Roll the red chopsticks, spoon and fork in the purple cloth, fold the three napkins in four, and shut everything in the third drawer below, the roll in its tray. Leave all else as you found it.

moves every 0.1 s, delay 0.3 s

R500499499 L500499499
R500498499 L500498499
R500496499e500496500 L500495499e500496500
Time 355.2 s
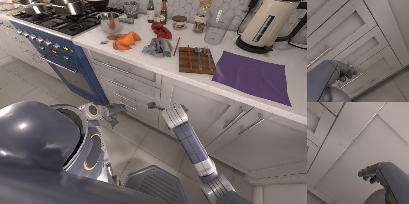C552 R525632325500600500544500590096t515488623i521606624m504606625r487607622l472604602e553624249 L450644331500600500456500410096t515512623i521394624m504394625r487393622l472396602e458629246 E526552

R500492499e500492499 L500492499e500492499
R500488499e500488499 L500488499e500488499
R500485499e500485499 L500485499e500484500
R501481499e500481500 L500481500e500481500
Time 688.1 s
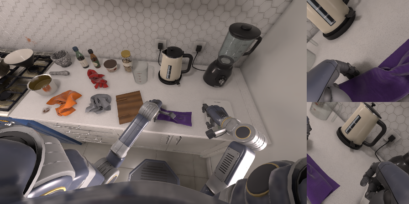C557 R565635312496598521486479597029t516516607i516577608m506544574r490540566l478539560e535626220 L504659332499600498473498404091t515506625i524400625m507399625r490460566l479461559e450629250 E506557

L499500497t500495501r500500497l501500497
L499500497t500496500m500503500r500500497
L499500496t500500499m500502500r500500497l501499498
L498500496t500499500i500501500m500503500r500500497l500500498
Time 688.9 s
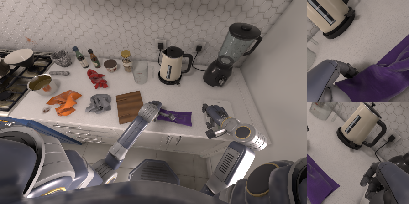C557 R565635312496598521486479597029t516516607i516577608m506544574r490540566l478539560e535626220 L503659330499600498473498404079t515498626i524406626m507404625r490460561l479460555e448629248 E506557

L499500496t500500499r500499499l500499499
L499500496t500497500i500502500m500503500r500499499l500499499
L499500496t500499500r500499499
L499500496t500497500i500503500m500504500r500499499
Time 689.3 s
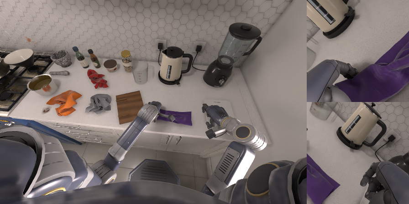C557 R565635312496598521486479597029t516516607i516577608m506544574r490540566l478539560e535626220 L503659329499600498473498404076t515496626i524407626m507405625r490459558l478459552e447629247 E506557

L499500497t500499500
L499500497t500497500i500503500m500503500
L498499496t500497500i500503500m500503500
L498499496i500503500
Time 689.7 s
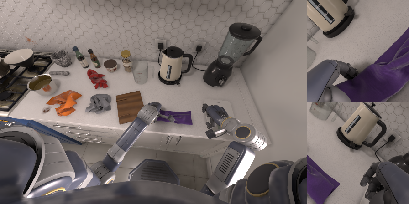C557 R565635312496598521486479597029t516516607i516577608m506544574r490540566l478539560e535626220 L503659328499600498473498404071t515494625i524409626m507408625r490458557l478459552e446629247 E506557

L499500497t500497500i500504500m500503500r499499499l500500499
L499500497t500497500m500503500
Li500503500
Lt500497499i500504499m500503500
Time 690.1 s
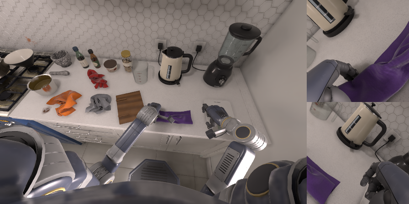C557 R565635312496598521486479597029t516516607i516577608m506544574r490540566l478539560e535626220 L502659327499600498473498404065t515491625i524412626m506411625r490458557l478459552e446629246 E506557

Lt500497499
Lt500496499i500505499m500504499
Lt500493499i500506500m500506499
Li500507500
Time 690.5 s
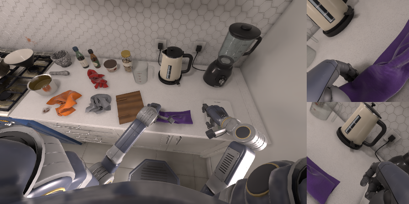C557 R565635312496598521486479597029t516516607i516577608m506544574r490540566l478539560e535626220 L502659326499600498473498404059t516489625i524414626m506414625r489457556l478458551e445629246 E506557

Lt500493499i500507500m500505500
Lt500494499i500506499m500505500
Lt500494500i500505500m500505500
Lt500494500i500505500m500504500
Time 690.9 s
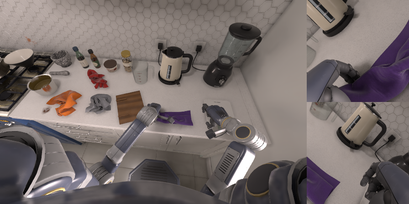C557 R565635312496598521486479597029t516516607i516577608m506544574r490540566l478539560e535626220 L502659326499600498473498404048t516483624i524420625m506420624r489457556l478458551e445629246 E506557

Lt500495500i500504500m500504500
Lt500494500i499505500m500504500
Lm500504500
Lt500497500i500503500l501500501
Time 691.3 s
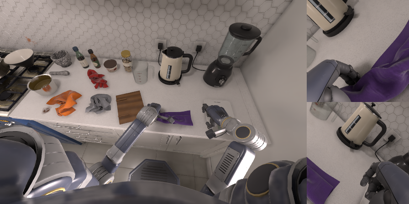C557 R565635312496598521486479597029t516516607i516577608m506544574r490540566l478539560e535626220 L502659326499600498473498404038t516478624i524425625m506425624r489457556l478458551e445629246 E506557

Li500503500m500503500r500501502l501500502
Lr500501503l501501503
Lt499500500r500501503l501501503
Lr500501503l501501503
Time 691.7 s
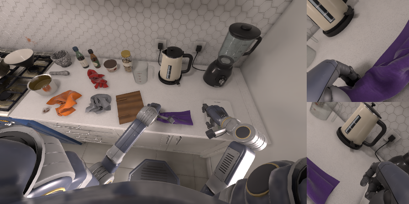C557 R565635312496598521486479597029t516516607i516577608m506544574r490540566l478539560e535626220 L502659326499600498473498404031t516475624i523429625m506428625r489457556l478458551e445629246 E506557

Lr500501503
Lr500501503l500501502
hold
Lt500503500i500498500m500498500r500500502l500500502
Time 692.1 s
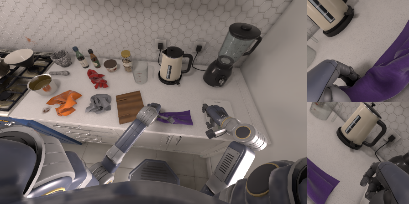C557 R565635312496598521486479597029t516516607i516577608m506544574r490540566l478539560e535626220 L502659326499600498473498404030t515475624i523431625m506430625r490458560l479460555e445629246 E506557

Lt500507500i500494500m500494500r500500502
Lt500508500i500492500m500492500r500500502l500500502
Lt500506500i501493500r500500502
Li501494500
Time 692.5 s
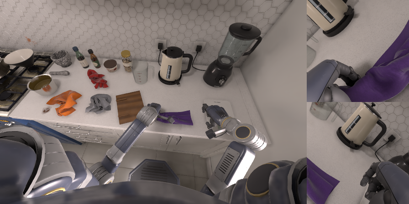C557 R565635312496598521486479597029t516516607i516577608m506544574r490540566l478539560e535626220 L502659326499600498473498404033t515477624i523430625m506429625r490459563l478460557e445629246 E506557

Lr500501501l501500501
hold
Lt500504500i500495500m500496500
L500499499i500494500
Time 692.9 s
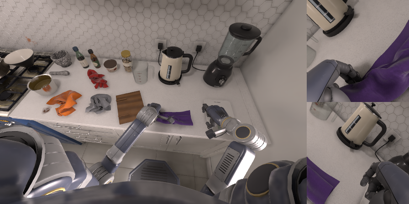C557 R565635312496598521486479597029t516516607i516577608m506544574r490540566l478539560e535626220 L502659326499600498473498404048t515484624i524421625m507422625r490459566l478461559e445629246 E506557

hold
hold
Lt500504500i500498500m500496500
Li500499500
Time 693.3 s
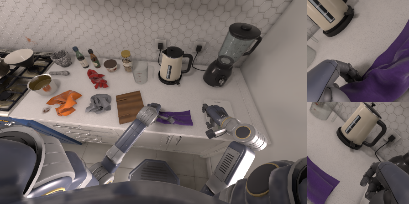C557 R565635312496598521486479597029t516516607i516577608m506544574r490540566l478539560e535626220 L502659326499600498473498404055t515487624i524416625m507418625r490460566l479461559e445629246 E506557

hold
hold
Lt500504500i500497500m500496500
hold
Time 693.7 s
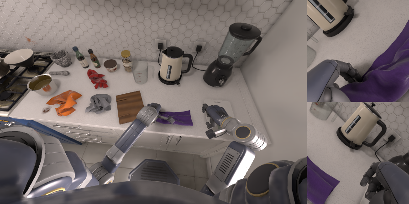C557 R565635312496598521486479597029t516516607i516577608m506544574r490540566l478539560e535626220 L502659326499600498473498404062t515491624i524414625m507414625r490460566l479461559e445629246 E506557

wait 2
L500498499t500502500i500498500m500499500
L499494499
L499489499t500503500i500497500m500498500
L499480499
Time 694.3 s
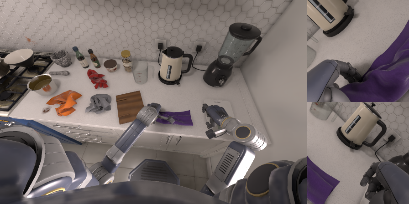C557 R565635312496598521486479597029t516516607i516577608m506544574r490540566l478539560e535626220 L502659326499600498473498404069t515495624i524411625m507411625r490460566l479461559e445629246 E506557

L497474499t501500500i499500500m500500501
L493471498501502499500t500499500
L486473495502504499500i500501500
L475478492504507498500t500494500i500503500m500503499r500500499l500500499
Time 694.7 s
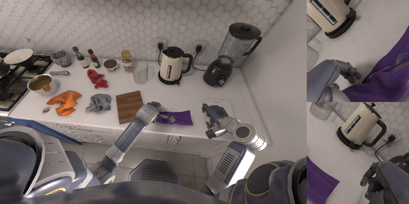C557 R565635312496598521486479597029t516516607i516577608m506544574r490540566l478539560e535626220 L502654326499600498473498404074t515497624i524409625m507409625r490460566l479461559e446629247 E506557

L465483490506509497500t500497500i500504500m500503500r500500501l500501500
L459486488507511496500t500495500i500503500r500499500l501500500
L457488487508512496500t500499500r500500501l500500501e472491463
L457488487508512496500t500498500i500501500m500501500e475488462
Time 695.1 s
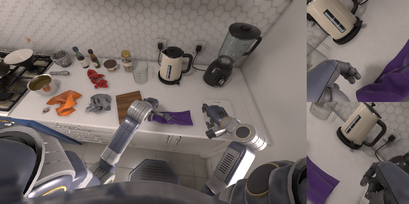C557 R564635312496598521486479597029t516516607i516577608m506544574r490540566l478539560e535626220 L496643325501600502468502405070t515495624i524410625m507410625r490460566l479461559e445629245 E506557

L459488487507512496500e482487465
L460489488507512496500t500498500i500502500m500501500
L465490489507511497500t500499500i500501500
L475492492505508498500t500497500i500502500m500502500r500500499
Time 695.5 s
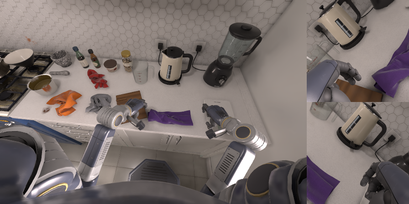C557 R565635312496598521486479597029t516516607i516577608m506544574r490540566l478539560e535626221 L478637320508599512452515413064t515492624i524413625m507413626r490460566l478461560e433626229 E506557

L485495495503505498500t500501500
L494498497t500501500
Lt500501500
hold
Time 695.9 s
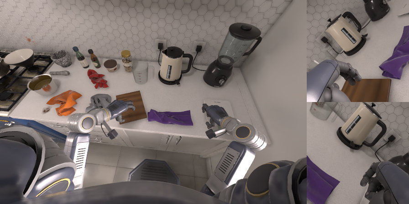C557 R565635312496598521486479597029t516516607i516577608m506544574r490540566l478539560e535626221 L464633316515597520441525423061t515490624i524414625m507414626r490460566l478461560e431621219 E506557

hold
L500499499
hold
Rt500499502i500502503m500499502
Rt502494510i500509512m499502516r500499506l501499502
Rt501485516i502519517m498516537r499505532l502498518
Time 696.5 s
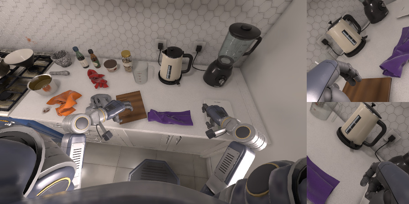C557 R565635312496598521486479597029t516516607i516577608m506544574r490540566l478539560e535626221 L462632316517596520440526425061t515491624i524415625m507415626r490460566l478461560e431621218 E506557

Rt499477513i503523511m498549545r497535553l498515542
Rt498480506i505514504m499557532r497557546l493550543
Rt500488501m500538513r499554522l492561523
Rt499495500i502503500m500519501r501535502l495545501
Rt499498499m500509499r500516498l499521493
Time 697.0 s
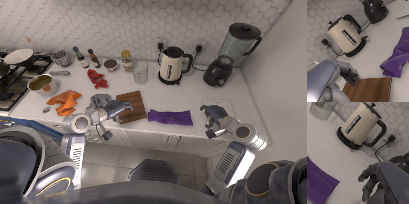C557 R565635312496598521486479597063t517501623i517598625m504561613r489546601l480538582e535626221 L462632316517596520440526425061t515491624i524415625m507415626r490460566l478461560e431621218 E506557

Rr500508498l500508496
Rl500505498
Rt500499500
hold
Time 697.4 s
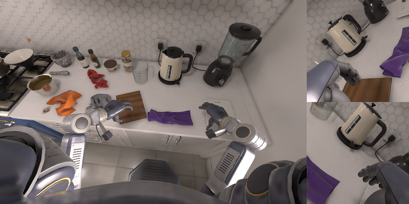C557 R565635312496598521486479597096t516489623i521605624m504604625r488604622l472600605e535626221 L462632316517596520440526425061t515491624i524415625m507415626r490460566l478461560e431621218 E506557

Rt500503501i500497501m500497500r500497500l501498501
R498500499499500500500t500503501
R496501499498501500500t500505501i500495501m500494500r500494500l500497502
R494502499497501501500t500508502i500496501m500499501r500496500
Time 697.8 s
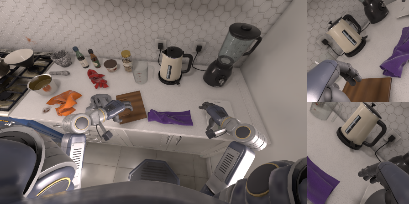C557 R565635312497598521486479597096t515488623i521606624m504607625r488607621l471604602e535626221 L462632316517596520440526425061t515491624i524415625m507415626r490460566l478461560e431621218 E506557

R492503499496502501500t500504501i500498500m500498501r500498500l500501499
R490503499496502501500t500503500m500498500r500496500l501496502
R490503499496502501500t500505501i500498501m500496500r500494500l501495503
R490504499496502502500t500503500i500496500m500496500l500496502
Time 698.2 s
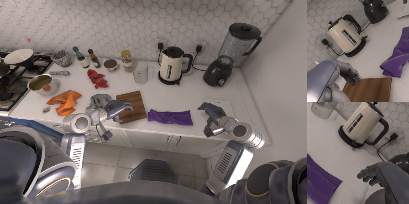C557 R563636312496598517487482598092t515495625i521600626m504602625r488601621l472601604e536626220 L462632316517596520440526425061t515491624i524415625m507415626r490460566l478461560e431621218 E506557

R490504500496502502500t500503500m500495500r500494500l500497502
R490504499495502501500t500501499i500493499m500495500
R490504499495502501500t500502499i500494499m500495500r500494500l500498501
R491503499496502502500t500503500i500496500m500495500l500496502
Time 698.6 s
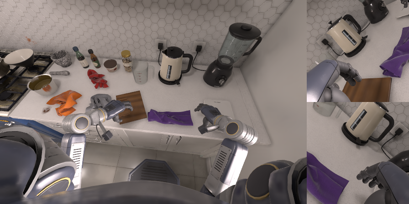C557 R558638312494599510491489599082t515499625i521595626m504597625r488594621l473596607e537626220 L462632316517596520440526425061t515491624i524415625m507415626r490460566l478461560e431621218 E506557

R491503500496502502500t500505500i500495500m500495500r500494500l500493502
R490504499496502501500t500505500i500495500m500495500l500496501
R490504499495501501500t500509500m500495500r500495500l500494500
R490504499495501502500t500504500i500495500m500495500r500496500l500496500
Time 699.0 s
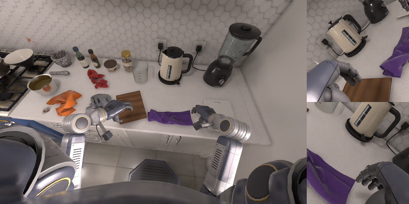C557 R554639311492600505494495600074t515502625i521590625m504591625r488589621l472592608e539626220 L462632316517596520440526425061t515491624i524415625m507415626r490460566l478461560e431621218 E506557

R490503499496502502500t500504500i500495500m500495500r500495500l500495500
R490503499496502501500t500504500i500495500m500495500r500496500l500496500
R490504499496502501500i500495500m500495500r500495500l500494500
R490504499495502501500t500504500i500495500m500495500r500496500
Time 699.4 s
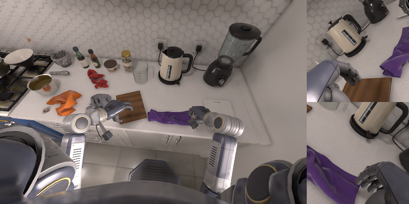C557 R549641311490599497496502600060t515509625i521583625m504585625r488583621l473584609e541627221 L462632316517596520440526425061t515491624i524415625m507415626r490460566l478461560e431621218 E506557

R490504499495502502500t500504500i500495500m500495500r500496500l500496500
R491503500496502502500t500504500m500495500l500498500
R493503500497502501500t500504500
R495502499498501501500t500502500i500499500m500499500
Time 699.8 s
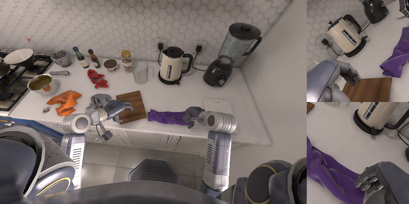C557 R545643311488599491499509600049t515514625i521577625m504579625r488577621l473578609e544628223 L462632316517596520440526425061t515491624i524415625m507415626r490460566l478461560e431621218 E506557

R496501499498500501500t500506499i500496499m500498499
R498500499t500501500i500499500m500499500
Rt500501500i501501500
hold
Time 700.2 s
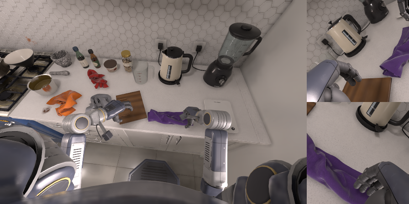C557 R541644311486598486501514599041t515518624i520574625m504575625r488575621l472577609e546628225 L462632316517596520440526425061t515491624i524415625m507415626r490460566l478461560e431621218 E506557

Ri500501500
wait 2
R499503497500501500500
R497507495501502500500
R494512493501502500500e485495483
R492515492500503500500
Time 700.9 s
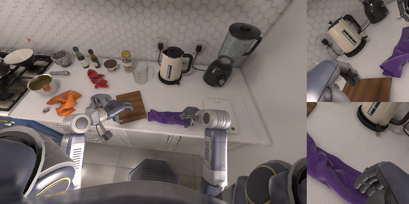C557 R541644311486598486501514599040t515519624i521574625m504574625r488575621l472577609e546628225 L462632316517596520440526425061t515491624i524415625m507415626r490460566l478461560e431621218 E506557

R493515493500503500500
R495513495
R498512497500501500500
R500510499
